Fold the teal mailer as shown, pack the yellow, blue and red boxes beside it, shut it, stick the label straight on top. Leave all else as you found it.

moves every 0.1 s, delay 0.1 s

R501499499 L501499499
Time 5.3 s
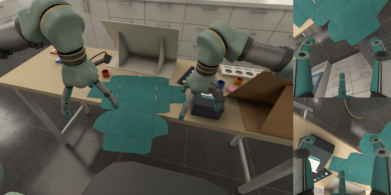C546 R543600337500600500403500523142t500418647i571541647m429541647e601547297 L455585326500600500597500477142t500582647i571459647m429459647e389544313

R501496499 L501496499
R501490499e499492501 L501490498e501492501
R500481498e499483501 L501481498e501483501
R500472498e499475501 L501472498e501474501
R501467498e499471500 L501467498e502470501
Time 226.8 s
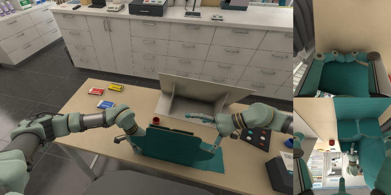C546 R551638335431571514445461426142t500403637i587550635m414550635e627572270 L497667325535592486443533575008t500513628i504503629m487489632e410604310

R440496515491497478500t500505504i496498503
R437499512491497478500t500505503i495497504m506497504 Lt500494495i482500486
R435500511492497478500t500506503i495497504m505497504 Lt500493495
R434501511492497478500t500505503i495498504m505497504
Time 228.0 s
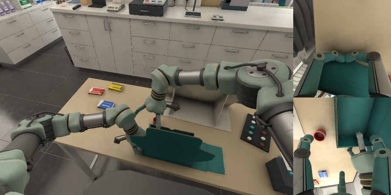C546 R505639345484598489434481428142t500416646i569540647m429541646e565554310 L497667324535592486443533576008t500513628i504503629m487488632e410604310

Rt500504500i496498500m505497500
Rt500504500i496498500m504498500
Rt500505500i496497500m504498500
Rt500505500i496498500m504498500
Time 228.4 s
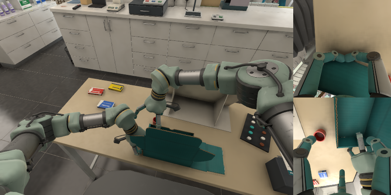C546 R504639345484598490434481428135t500422647i563537647m435537647e565554310 L497667324536592486443533575008t500513628i504503629m487488632e410604310

Rt500504500i496498500m504498500
Rt500504500i496498500m503498500
Rt500503500i496498500m503498500
Rt500504500i496498500m503498500
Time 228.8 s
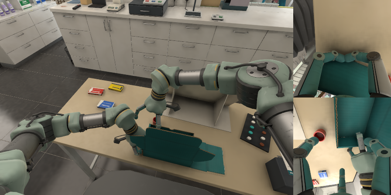C546 R504639345484598490434481428124t500428647i559534647m440535647e565554310 L497667324536592486443533575008t500513628i504503629m487488632e410604310

Rt500504500i496497500m503498500
Rt500504500i496497500m504498500
Rt500504500i496497500m504498500
Rt500503500i496498500m504498500
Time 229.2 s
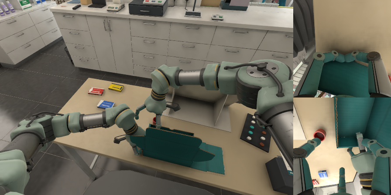C546 R504639345484598490434481428113t500433647i554531647m444532647e565554310 L497667324536592486443533575008t500513628i504503629m487488632e410604310

Rt500503500i496498500m504498500
Rt500504500i495498500m504498500
Rt500504500i496498500m504498500
Rt500504500i496497500m504498500
Rt500504500i496497500m504498500
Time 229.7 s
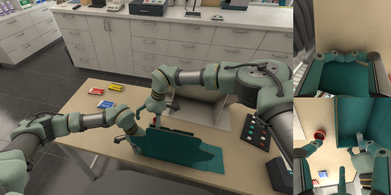C546 R504639345484598490434481428102t500438647i548528647m449530647e565554310 L497667324536592486443533575008t500513628i504503629m487488632e410604310

Rt500504500i496497500m504497500
Rt500504500i495498500m504497500
Rt500504500i495498500m504497500
Rt500504500i495498500m504498500
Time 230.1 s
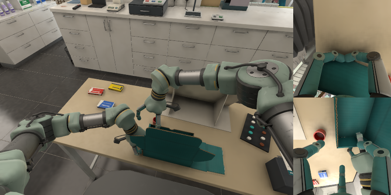C546 R504639345484598490434481428091t500443647i543525647m454527647e565554310 L497667324536592486443533575008t500513628i504503629m487488632e410604310

Rt500504500i496497500m504498500
Rt500504500i496497500m504498500
Rt500504500i496497500m504498500
Rt500505500i496498500m504498500
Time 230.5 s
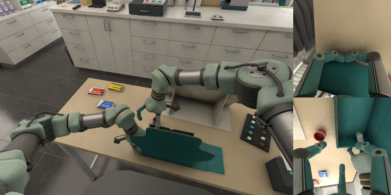C546 R504639345484598490434481428080t500448647i538522647m458524647e565554310 L497667324536592486443533575008t500513628i504503629m487488632e410604310

Rt500505500i496498500m504497500
Rt500505500i496498500m504497500
Rt500505500i496498500m504497500
Rt500505500i496498500m505498500
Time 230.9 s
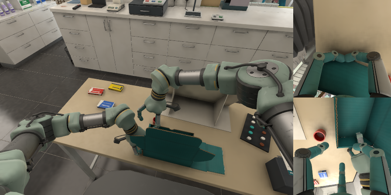C546 R504639345484598490434481428069t500455647i534520647m463521647e565554310 L497667324536592486443533575008t500513628i504503629m487488632e410604310

Rt500505500i496497500m505498500
Rt500505500i496497500m505498500
Rt500505500i496497500m505497500
Rt500505500i495498500m505497500
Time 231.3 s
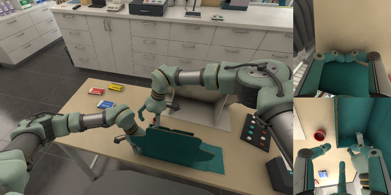C546 R504639345484598490434481428057t500461647i529516647m468519647e565554310 L497667324536592486443533575008t500513628i504503629m487488632e410604310

Rt500505500i495498500m505497500
Rt500505500i495498500m505497500
Rt500505500i496497500m505497500
Rt500505500i496497500m505497500
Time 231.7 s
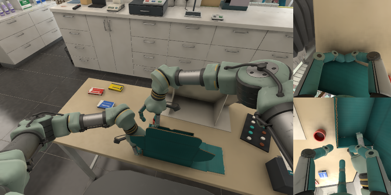C546 R504639345484598490434481428044t500467647i524514647m474515647e565554310 L497667324536592486443533575008t500513628i504503629m487488632e410604310

R502499498t500505500i496497500m505497500
Rt500505500i496498500m505497500
Rt500505500i495498500m505497500
R501499499t500505500i495498500m505497500
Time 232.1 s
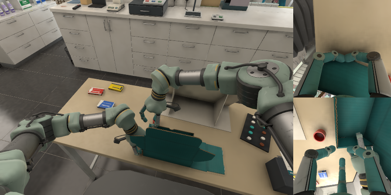C546 R505639345484598490434481428032t500474647i519511647m480512647e565554310 L497667324536592486443533575008t500513628i504503629m487488632e410604310

Rt500505500i495497500m505497500
R501499499t500505500i496497500m505497500
Rt500505500i495497500m505497500
Rt500505500i495497500m505497500
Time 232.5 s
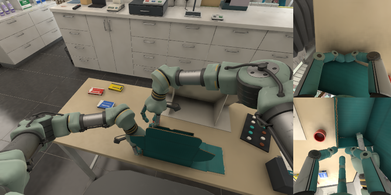C546 R505639345484598490434481428019t500480647i514508647m486509647e565554310 L497667324536592486443533575008t500513628i504503629m487488632e410604310

Rt500505500i495497500m505497500
Rt500505500i495497500m505497500
Rt500505500i495497500m505497500
Rt500505500i495497499m506496499
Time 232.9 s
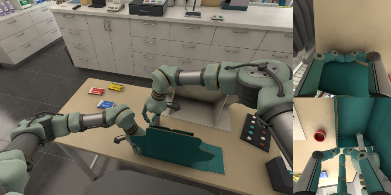C546 R505639345484598490434481428006t500486647i508505647m491505647e565554310 L497667324536592486443533575008t500513628i504503629m487488632e410604310

Rt500505500
Rt500505500i497499499
Rt500506500
Rt500503498i494498497m506497497
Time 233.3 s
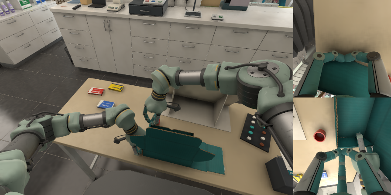C546 R505639345484598490434481428000t500491648i507503648m493503648e565554310 L497667324536592486443533575008t500513628i504503629m487488632e410604310

Rt500505497i492496496m508496496
hold
hold
Rm507496496
hold
Ri493496496
Ri494496496m506496496
hold
hold
hold
hold
hold
hold
Rt500504498
hold
hold
Ri495497497m505496497
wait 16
Ri496497497m504497497
hold
R498503497
R495509495
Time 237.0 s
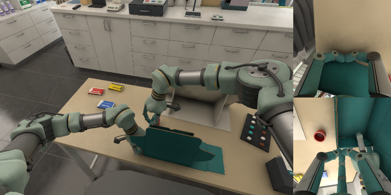C546 R505639345484598490434481428000t500492647i507503647m493503647e565554310 L497667324536592486443533575008t500513628i504503629m487488632e410604310

R493513494
R494514494
R496512495
R499511496
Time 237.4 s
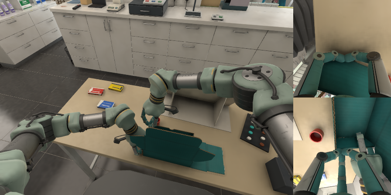C546 R503644343484598490434481427000t500492647i507503647m493503647e563558310 L497667324536592486443533575008t500513628i504503629m487488632e410604310

R500508498
R501507499t500506497i492494495m508494495
R500509498t500514491i481488485m519487485
R500511498t500521486i472482475m528482475
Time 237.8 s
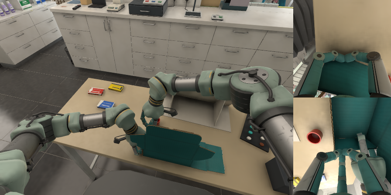C546 R502646344484598490434482428000t500494645i506504647m494504647e563559310 L497667325535592486443533576007t500513627i504503628m487488632e410604311

R499512497499499500500t500522485i471482474m529482473 L500503497
R499514497t500521486m529482474
R499515497i471482475 Lm517514484
R499517497m530482474
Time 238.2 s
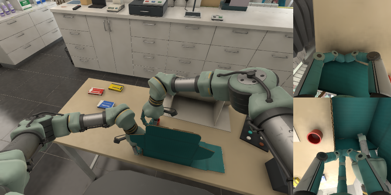C546 R502646345484598490434481427000t500495644i505504645m495504646e562560311 L497667325535592486443533576007t500513627i504503628m487489632e410605311

hold
R499517497t500521487
Ri471482476
Ri470482476
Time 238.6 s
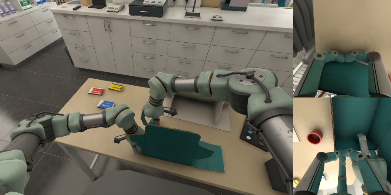C546 R502646345484598490434481427000t500496644i505504645m495504647e562560311 L497667326536592486444533576007t500513627i504503628m487489632e410605312

Rm531481474
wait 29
Lt500495496i484501488m517513485
L500502497t500502499i494495495m509509490
L500501497t500514504i513484503m496501497
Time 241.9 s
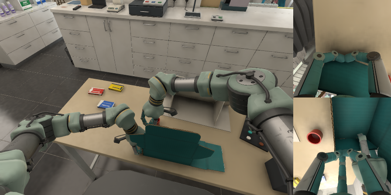C546 R502646345483598490434481427000t500496644i505504645m495504647e562560311 L497667326536592486443533576007t500513627i504503628m487489632e410605312

Lt500522505i522479504m488496500
L499500498t500523507i523479506m487496501
L498501500t500519506i521481504m489496501
R499514497 Lt500513505i513488502m495498500
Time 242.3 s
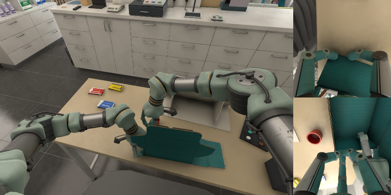C546 R502646345483598490434481427000t500496644i505504645m495504647e562560312 L497666325536592486444533576041t500528630i525485632m476486633e410604312

R499510497 L499502500t500509505i508494501m499500500
R499506497 Lt500508506i499502500
R498502497 L498503501t500507505i494506500
R499495497i470482475
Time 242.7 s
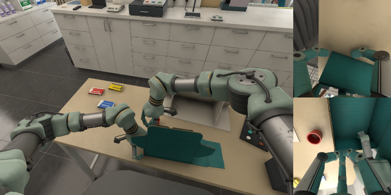C546 R503646345484598489434481427000t500495645i505503646m495504647e562559311 L497665325536592486443533575051t500531633i533478633m473485633e410604312

R499487498m531482473 Li495504500
R499479498t500522485 Lt500506504
R500475498i470482473 Lt500506503i498502499
R501482498 Lt500505502i498502499
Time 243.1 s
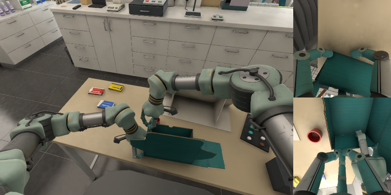C546 R502642343484598489434481427000t500494645i505503647m495503647e563555310 L497665324535592486443533575046t500530633i528483633m473485633e410604311

Li498502499m501501499
Lt500503501i498502499m502501499
hold
Li499501500
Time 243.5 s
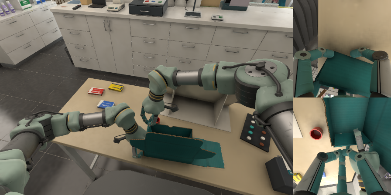C546 R502638343484598489434481427000t500494645i505503647m495503647e564554310 L497665324535593486443533575044t500530633i526486632m473485633e410604311

Rt500520487i472484477m528484476
Rt500513492i479488485m521487484
Rt500507496i487493492m512492491 L500503499499501500500t500495502i496501501m501500500
Rt500501499i495498498m504496497 L500500500500504499500t500487500i489505500m500501500
Rt500501499 L502497502501508497500i489505500m500501500
Ri495498497 L503496503502511496500t500500498i499500498m503502499
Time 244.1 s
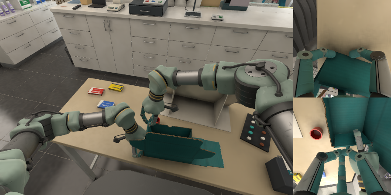C546 R502639343484598489434481427000t500492646i506503647m493503648e564554310 L497665324535593486445533577034t500521633i520489633m473484633e410603311

L503496503504512496500t500501497i496501495m510506495
L502497503504512497500t500496494i490505490m517510490
L502498503504512497500t500490493i485508489m519511488
L502498504504512497500i488506492m513507491
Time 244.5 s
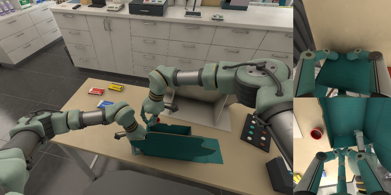C546 R502639343484598489434481427000t500491646i506503647m493503648e564554310 L498664326537592484458532585018t500518628i513493626m483491628e410602312

L501499504504511497500t500490496i490504496m513507493
L500499503503507497500t500491498i492502499m513508494
Lt500492499i492501499m514509492
L499499499t500492498i490501497m515511490
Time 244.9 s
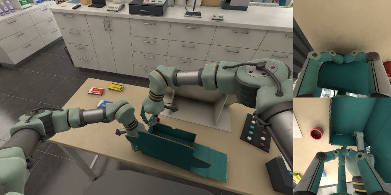C546 R502639343484598489434481427000t500491646i506503647m493503648e564554310 L498665327538591484470529591008t500511627i508500624m486490629e410601312

Li491500497m513511491
Lt500496498i493498498m509509494
Rm505497496 Lt500498499i496496500m506507496
Ri495498497 Lt500500501i498495501m504505497
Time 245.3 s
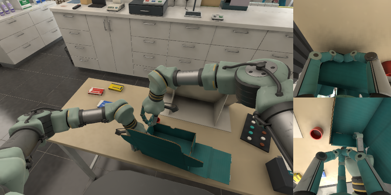C546 R502639343484598489434481427000t500491646i506503647m493502648e564554310 L498665327539591484470529591007t500511629i508500627m487491630e410601312

Lt500502501i500494502m502504498
Rm505497497 Lt500503502i501493503m501504499
Lt500503502i502493503m501503498
Li503494504m502503498
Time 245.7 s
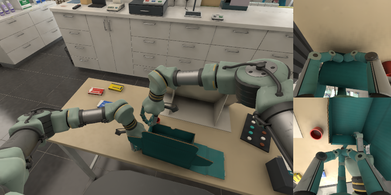C546 R502639343484598489434481427000t500492646i506503647m493503647e564554310 L498665327539591484470529591011t500513631i509497628m484490633e410601312

Lt500503501i505495505m502502500
Li505495505m503503500
Li505495504
Li503495502m504503498
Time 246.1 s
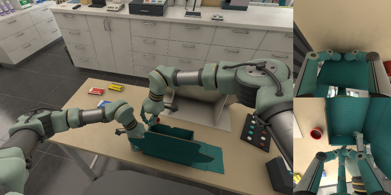C546 R502639343484598489434481427000t500492646i506503647m493503647e564554310 L498664327539591484470529591017t500516632i514494632m484490634e410601312

Li502496502m504503498
Lm504504497
Li499497501
hold
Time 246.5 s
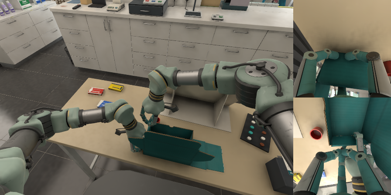C546 R502639343484598489434481427000t500492646i506503647m493503647e564554310 L498664327539591484470529591019t500516632i517491634m485491634e410601312

Li498498500
Li497498500m504504497
hold
R501504500 Li497498499
